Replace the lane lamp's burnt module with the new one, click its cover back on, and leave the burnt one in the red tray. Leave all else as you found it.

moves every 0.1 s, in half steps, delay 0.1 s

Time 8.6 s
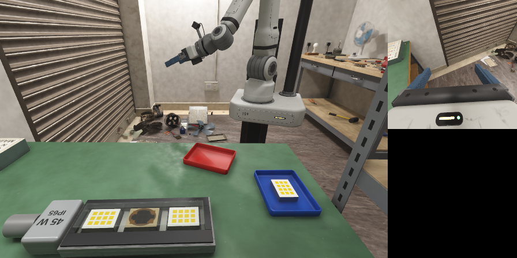C526 R477529474417543535540503592110e578437492

hold
B504500500
B514500500
B525500500
B530500500
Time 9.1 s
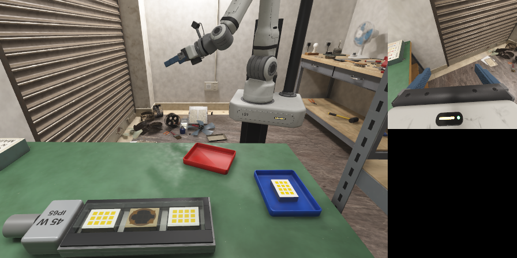C526 R475529470417543535540503592110e576437488

B527500500
B516500500
hold
hold
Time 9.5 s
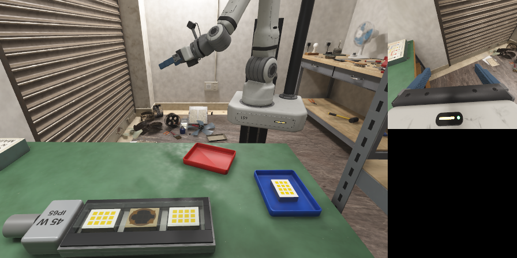C526 R472529462417543535540503592110e573437481

hold
hold
R500502500
R500512502e500512500
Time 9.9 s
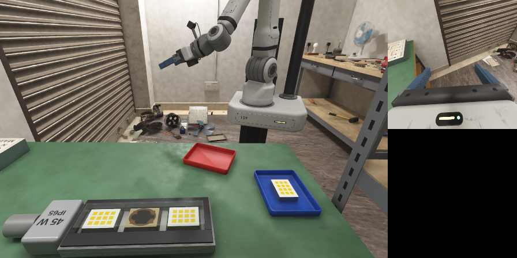C526 R472529463417543535540503592110e573437481

R500528500e500530500
R500546500e498542498
R500554500e491546494
R500554500e493546495
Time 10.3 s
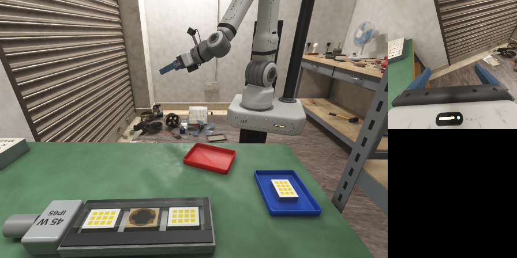C526 R472536463417543535540503592110e573441481

R500548500e498546498
R500542500e502544500
R500542500e502544500
R500542500e502544502
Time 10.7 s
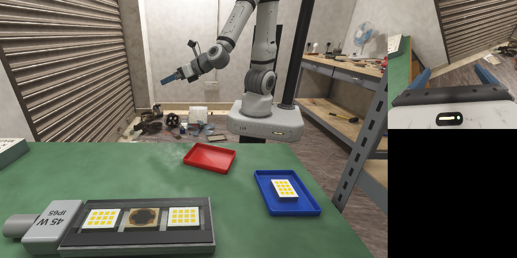C526 R472547463417543535540503592110e572453480

R500534500e509544506
R500518500e513532509
hold
hold
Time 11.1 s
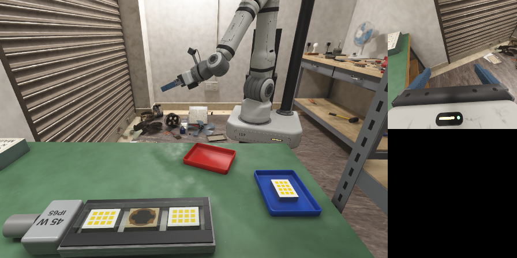C526 R472551463417543535540503592110e573459481

hold
hold
hold
R504502478500498498470
R507506451500496498500
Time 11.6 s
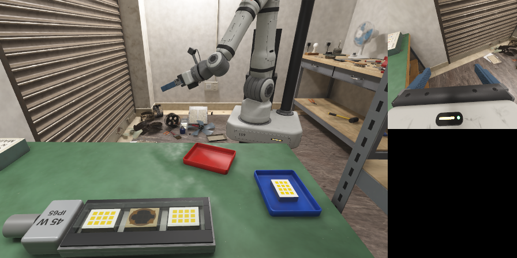C526 R472551463417543535540503592110e573459481

R510508416499494496500
R514510395499492494500
R516510381499490494500
R517510377499488494500
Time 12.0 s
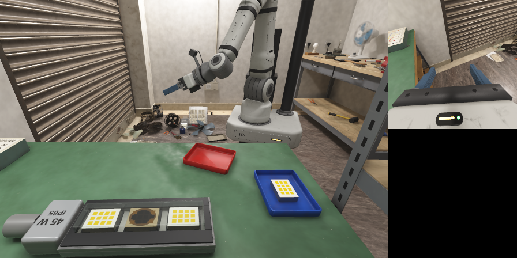C526 R475553445417546531536502593080e568460474

R515510379500488492500
R515510379500488492500
R515510379499490494500
R515510377497490493500
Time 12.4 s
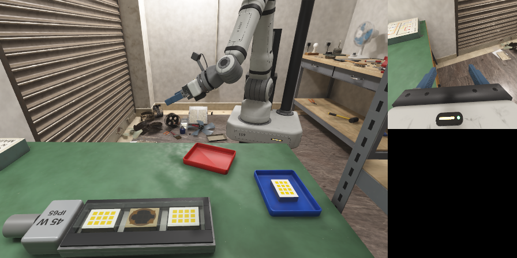C526 R478554424417549526530500596080e564461465

R517512377497488493500
R517510379498488491500
R517510379500490492500
R517510377499490494500
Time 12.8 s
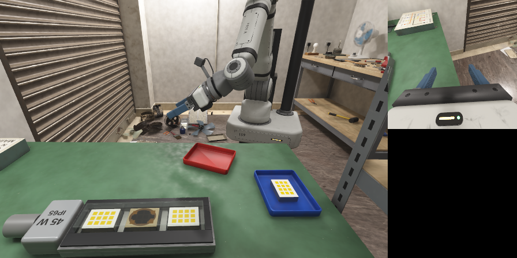C526 R482557396418554518522500598080e561467448

R517512377499488494500
R517510379499488494500
R517508379497488493500
R517510377497488493500
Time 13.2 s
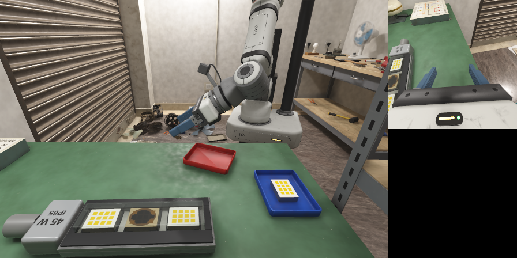C526 R486559371419558513515499599080e559474434

R517510379499488494500
R517510379499490494500
R517510379499490494500
R517510377497488493500
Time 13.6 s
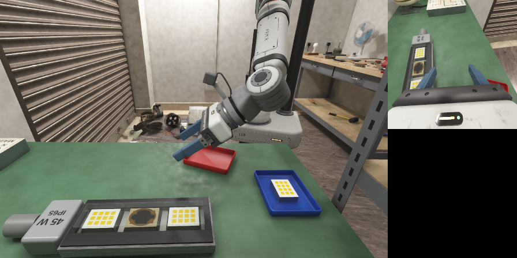C526 R490561346422562507508499600080e559484420

R517510379499488494500
R516508383499490494500
R512508405499492494500
R509506432499492496500
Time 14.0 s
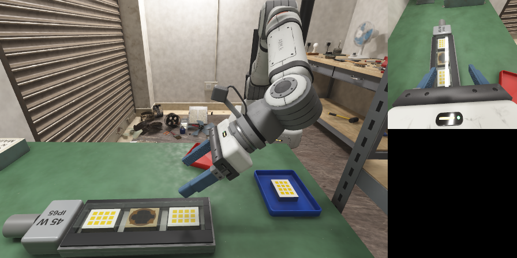C526 R493563325424565502502499600080e559494410

R504502466
R502498488498498500500
hold
R500498502
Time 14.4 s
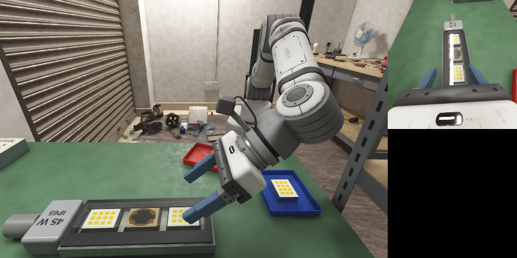C526 R494564316425567499498500600080e559500404

hold
R489504502500500500490
R475508505
R449516509
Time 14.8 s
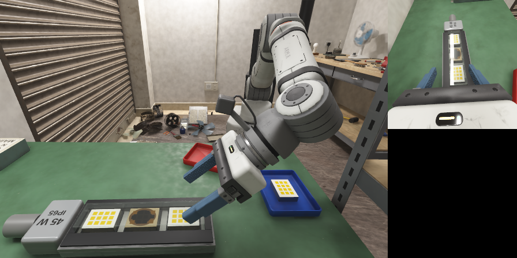C526 R493564316425567499498500600073e557501404

R427524511
R414532512
R418534513
R439532511
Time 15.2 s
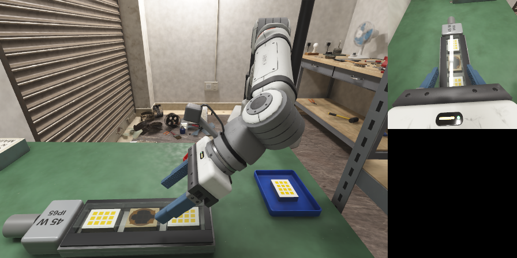C526 R478570318425567499499500600070e549505404

R462532505
R482534501
R490534500
R494526501
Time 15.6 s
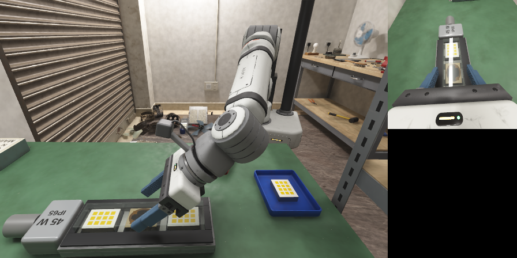C526 R471576319425567499498500600070e546508403

hold
R500502500
hold
R500500500500500500460
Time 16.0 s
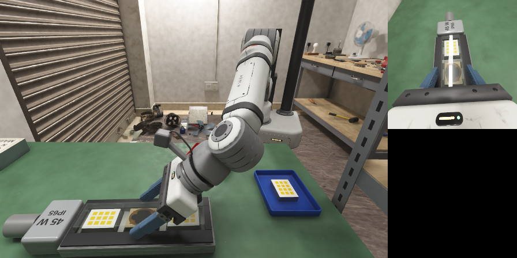C526 R471579319425567499498500600070e546509402

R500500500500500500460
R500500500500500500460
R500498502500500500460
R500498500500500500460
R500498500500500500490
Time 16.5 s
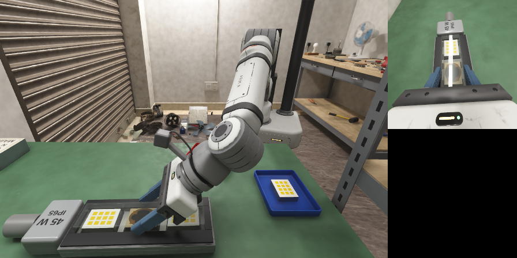C526 R470579319425567499499500600055e546509402

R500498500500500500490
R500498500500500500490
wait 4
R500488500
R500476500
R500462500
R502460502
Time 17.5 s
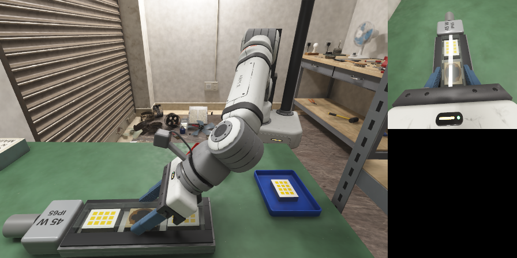C526 R470576319425567499499500600055e546508403

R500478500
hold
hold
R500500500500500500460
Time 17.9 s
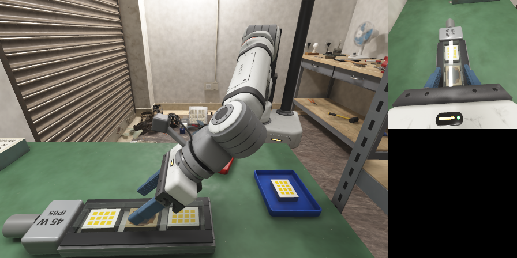C526 R470572319425567499499500600049e546507403

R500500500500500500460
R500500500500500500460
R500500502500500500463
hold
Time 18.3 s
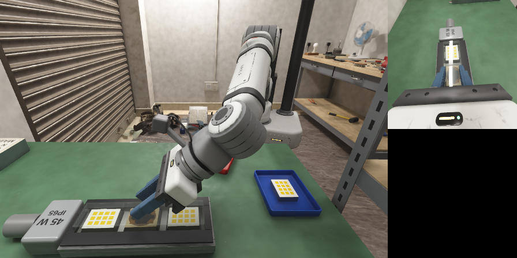C526 R470572319425567499499500600027e546507403

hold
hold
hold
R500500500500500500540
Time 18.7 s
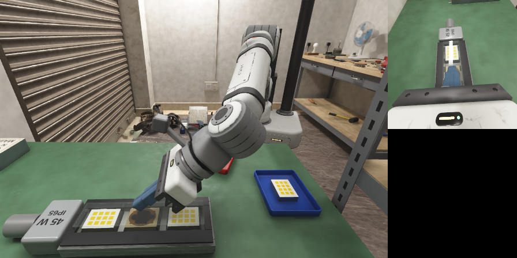C526 R470572319425567499499500600000e546507403

R500500500500500500540
R500500500500500500540
R500498500500500500540
R500498500500500500540
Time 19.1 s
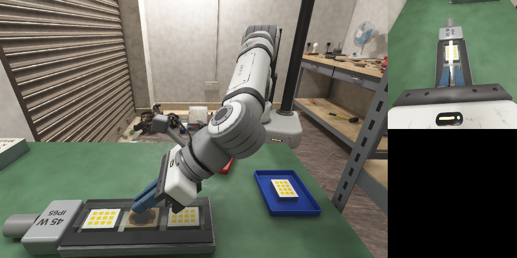C526 R470572319425567499499500600019e546507403

R500498500500500500540
R500500502500500500540
R500500502500500500533
hold
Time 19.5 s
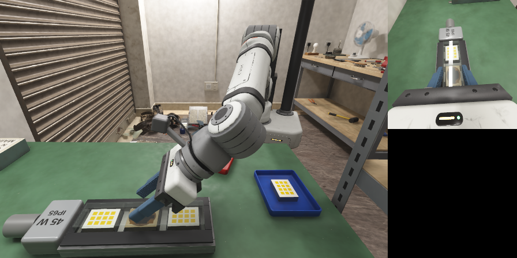C526 R470572319425567499499500600055e546507403

hold
hold
hold
R502504500
R502514500
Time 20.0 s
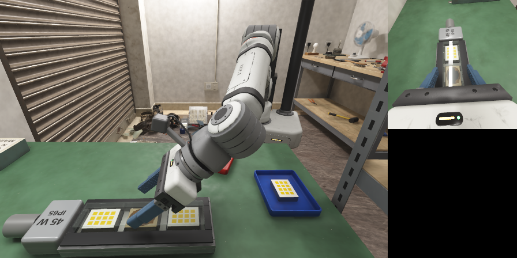C526 R470573319425567499499500600070e546507403

R500526498
R500532500
R500528500
hold
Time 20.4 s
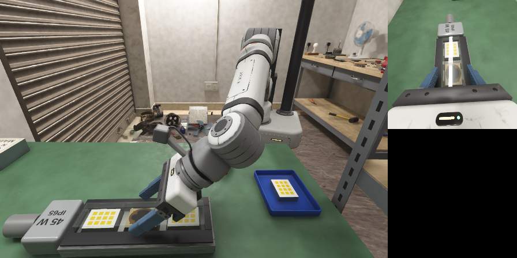C526 R470578319425567499499500600070e546509402

hold
R500500500500500500460
R500500500500500500460
R500500500500500500460
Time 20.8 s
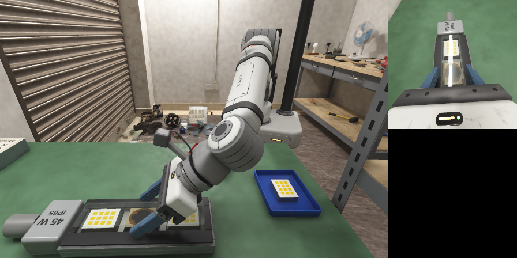C526 R470579319425567499499500600063e546509402

R500498500500500500460
R500498500500500500490
R500498500500500500490
R500498500500500500490
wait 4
R500488500
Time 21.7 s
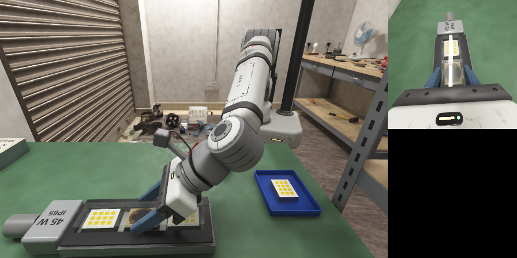C526 R470579319426567499499499600055e546510402

R500476500
R500466500
R502466502
R500476502
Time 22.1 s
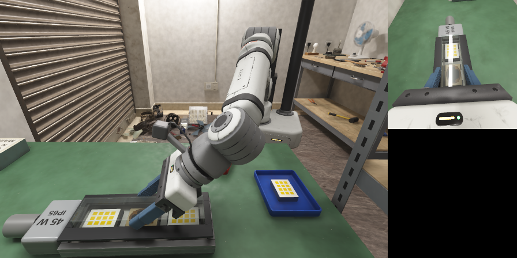C526 R470574319426567499499500600055e546508403

R500488500
hold
hold
hold
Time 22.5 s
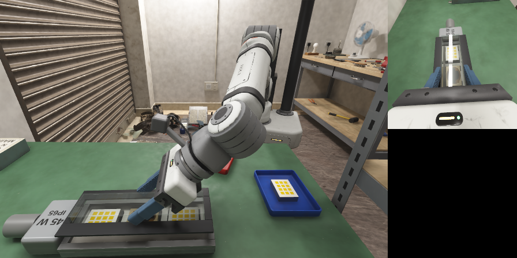C526 R470572319425567499499500600055e546507403

R497486507
R491478517
R475478544
R460490570
R446498592
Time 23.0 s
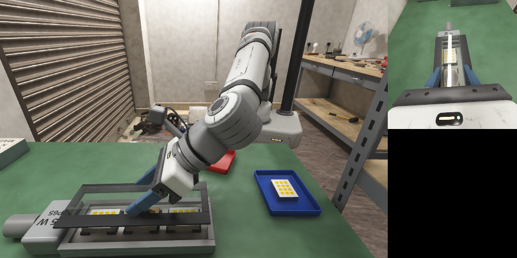C526 R467569325425567499499499600055e545501409

R443498599
R440498603
R440502601
R451518586
